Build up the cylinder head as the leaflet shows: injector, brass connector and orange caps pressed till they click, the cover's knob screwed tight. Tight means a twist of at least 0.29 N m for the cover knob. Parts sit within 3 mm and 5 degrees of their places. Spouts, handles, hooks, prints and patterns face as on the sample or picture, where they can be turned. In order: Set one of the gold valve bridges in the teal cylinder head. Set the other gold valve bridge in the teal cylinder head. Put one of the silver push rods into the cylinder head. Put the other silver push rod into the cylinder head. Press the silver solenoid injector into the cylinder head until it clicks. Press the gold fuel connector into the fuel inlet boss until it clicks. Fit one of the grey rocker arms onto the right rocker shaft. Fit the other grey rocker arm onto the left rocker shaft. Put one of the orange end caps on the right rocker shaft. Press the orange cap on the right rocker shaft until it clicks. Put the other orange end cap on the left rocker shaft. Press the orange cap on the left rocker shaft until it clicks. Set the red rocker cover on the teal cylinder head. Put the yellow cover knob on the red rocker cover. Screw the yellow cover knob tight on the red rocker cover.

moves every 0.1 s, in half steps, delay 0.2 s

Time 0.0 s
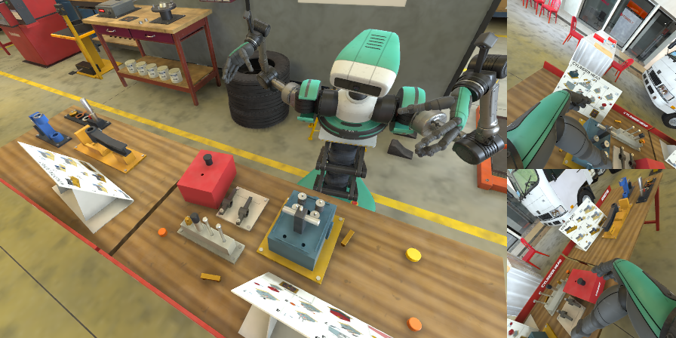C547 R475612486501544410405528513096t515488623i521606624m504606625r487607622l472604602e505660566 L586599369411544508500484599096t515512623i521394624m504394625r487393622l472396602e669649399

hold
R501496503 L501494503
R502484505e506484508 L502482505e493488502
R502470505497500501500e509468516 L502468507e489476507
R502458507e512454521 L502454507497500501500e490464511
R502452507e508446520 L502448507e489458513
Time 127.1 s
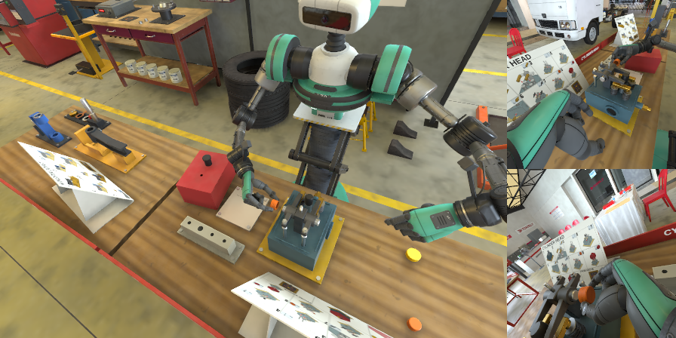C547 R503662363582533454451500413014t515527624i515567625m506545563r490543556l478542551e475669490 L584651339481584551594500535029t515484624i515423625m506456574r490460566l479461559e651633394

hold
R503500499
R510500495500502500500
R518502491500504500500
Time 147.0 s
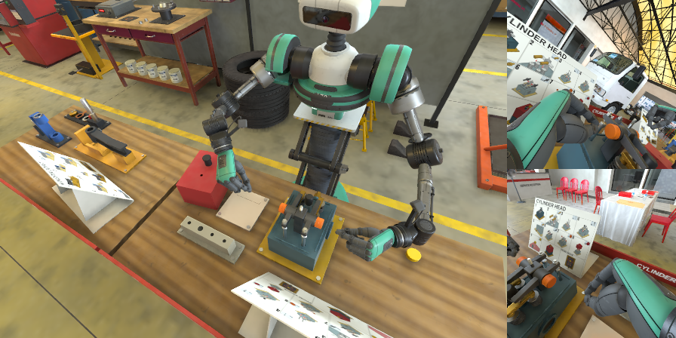C547 R483651372553584486475500403000t514541624i518552625m506544568r490542560l479540554e457644481 L548663336412515545547526584000t513456624i519448625m507455563r490458557l478458552e638666410

Lt502491497i499508497m500499498r500499498l500499498
Rt500496500i500503501m500499504 Lt502497499i499502499m500500499r500499499l500499499
Rt501483503i500522504m499500521r500500501l500500501 Lt502497498i499502499m500500502r500500501l501500501
Rt498462503i501538503m498525549r500500502l500500502 Lm500501504r500501504l501502503
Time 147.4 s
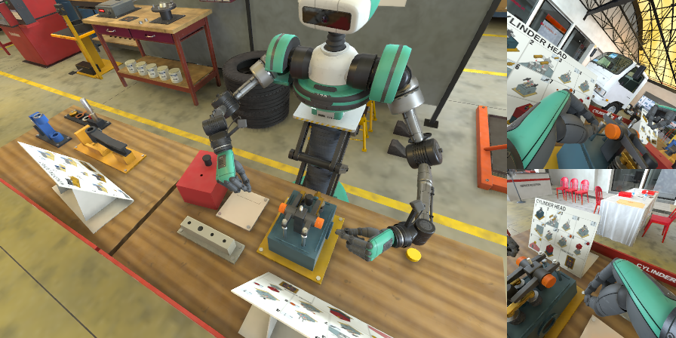C547 R483651372553584486475500403000t514541624i518552625m506544568r490542560l479540554e457644481 L548664336412515545547526584000t513457624i518448626m507455562r490457555l478458550e638666410

Rt501456500i505544499m499551552 Li500503499m500501505r500502504l501502504
Rt501464497i506536495m501560535r500500502l500500503 Lr500501503
Rt502478495r500500502l500500502 Li501502499
Rm501520500 Lm500500501r500500501
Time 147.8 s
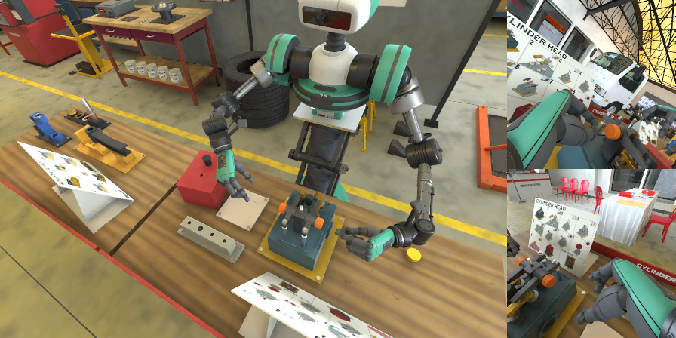C547 R483651372553584486475500403079t514497626i522596627m505586625r490542562l478540557e457644481 L548664336412515545547526584000t513458624i517447626m507456567r490458559l479460554e638666410

Rr499500502l500500501 Lt501496499l500500501
Rm500503500 Lm500500501
Ri500501500
Rr500499501l501499501
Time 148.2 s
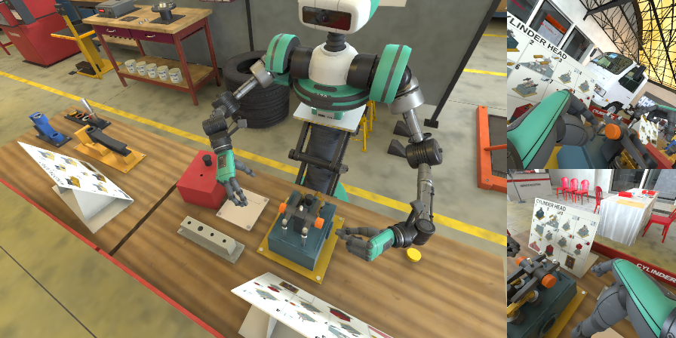C547 R483651372553584486475500403096t515487622i524606624m506606625r490541564l478540558e457644481 L548664336412515545547526584000t514458624i518447625m507456568r490458560l478460555e638666410

Rt500501501
Rt500509502i500498501m500498500
R492500512501500503500t500514502i500492501m500492500
R480502527502502507500i500487501m500488499r500500501
R465502545502502511500t500510501i500489501m500489500
R455504561505502517500i500494499m500488500
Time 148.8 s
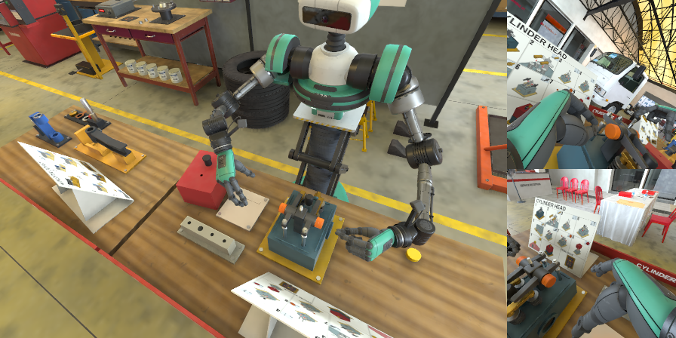C547 R483651373552584487475500403096t515493624i524604625m506604626r490541566l479539559e456644482 L548664336412515545547526584000t513458624i518447625m507456568r490458560l478460555e638666410

R447504572506502519500t500503500i500493499m500494500
R442506579508502520500i500492499m500495500
R440504580508502520500t500501498i500497500m500496500
R440506580507502522500t500499499m500499500
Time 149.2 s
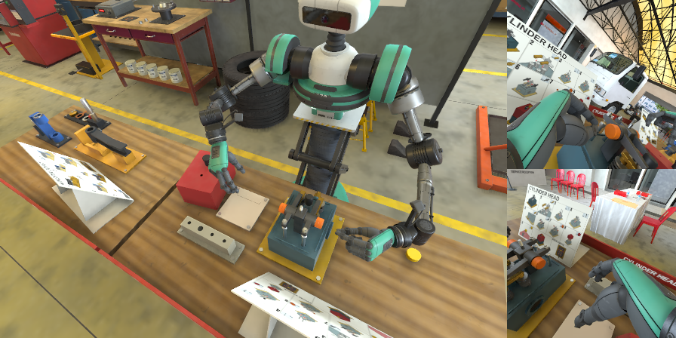C547 R471652387540591488472500404070t515504626i524589626m506589625r490541566l479539559e451641497 L548664336412515545547526584000t513458624i518447625m507456568r490458560l478460555e638666410

R440506580507502522500t500503500i500497500m500495500r500500499
R440506580508502520500t500500499i500499500m500498500r500499500
R440506580508502520500t500504500i500498500
R440506579507502522500t500506500i500498500m500497500r500500499
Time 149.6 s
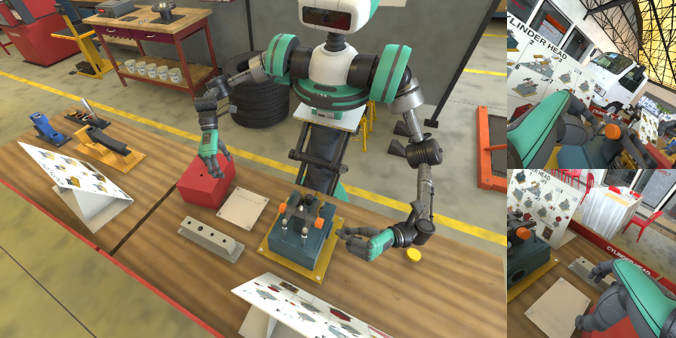C547 R458654404525596492470500405066t515505625i524586626m506585625r490540566l479539559e448635514 L548664336412515545547526584000t513458624i518447625m507456568r490458560l478460555e638666410

R440504579507502522500t500502500i500499500m500501500r500501500
R440506579505502521500t500501500m500501500
R448518569507502517500
R459532556505502515500
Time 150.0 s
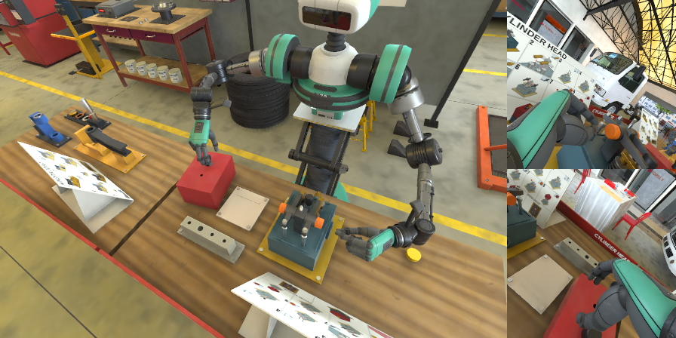C547 R444656421510599496468500405060t515509624i524584626m506584625r490540566l479539559e449621532 L548664336412515545547526584000t513458624i518447625m507456568r490458560l478460555e638666410

R478538532
R490534511 Lt501497498
R497522501
hold
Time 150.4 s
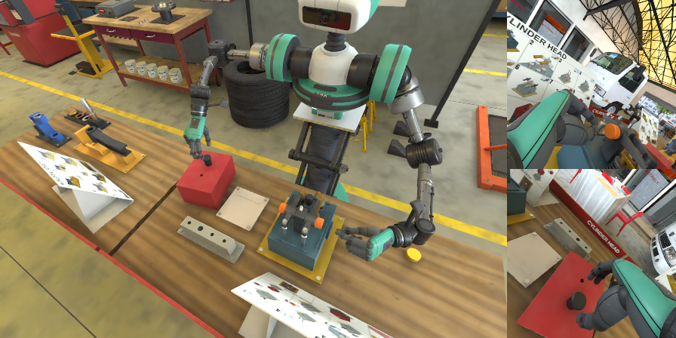C547 R437663431502600499467499405061t515508624i524584626m506585625r490541566l479539559e451611539 L548664336412515544547526584000t513458624i518447625m507456568r490458560l478460555e638666410

Lt501497499
hold
R500502500t500502500i500498500m500498500
R502524501501502503500t500508500i500493500m500492500
R502548501t500512500i500489500m500488500
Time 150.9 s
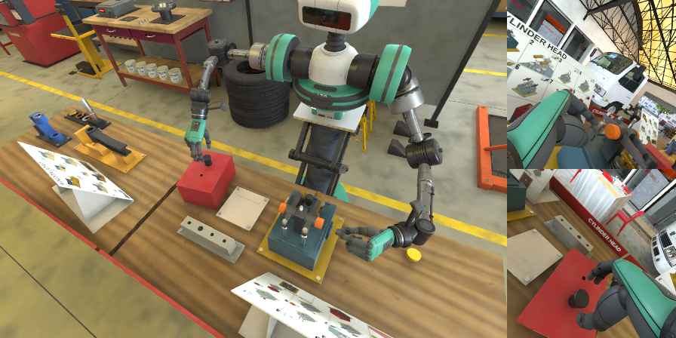C547 R437665431502600499467499405061t515508624i524584626m506585625r490541566l479539559e451611539 L548664336412515545547526584000t513458623i518447625m507456568r490458560l478460555e638666410

R502550501t500512500i500488500m500488500
R501536503t500511500i500487500m500488500 Lt501496499
R501518503t500510500i500488500m500488500
Rt500509500i500494500m500495500
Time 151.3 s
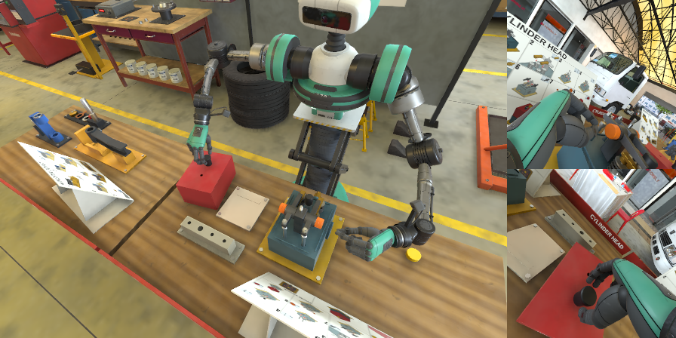C547 R437673431501600499467500406038t515520624i524573626m506573625r490541566l479539559e450614539 L548664336412515544547526584000t513458623i518447625m507456568r490458560l478460555e638666410

Rt500503500m500498500
Rt501505498i499495498m500496498
R500500500t502521493i498486496m500488495r500500497l500500498
Rt504534486i497480493m499481492
Rt505539482i497478491m499480490r500500497l501500497
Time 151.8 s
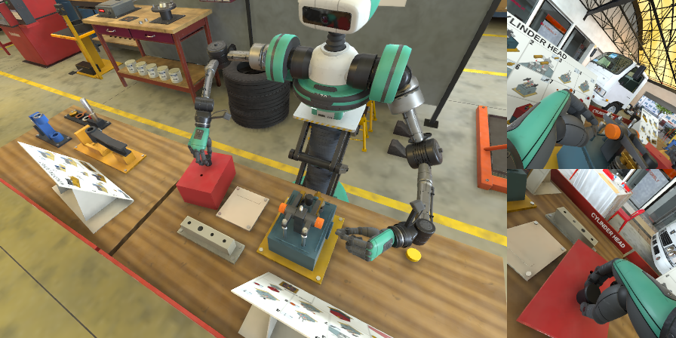C547 R437675431501600499466500406025t515526624i524565626m506566625r490541566l479539559e450614539 L548664336412515544547526584000t513458623i518447625m507456568r490458560l478460555e638666410

Rt504540481i497478491m499480490r500500497
R500496500t504536484i497480492m500482492r500500497l501501497
R501482498t502529489i496484494m501485494
R503462497t502525491i496485495m501487495r500500497l500500498
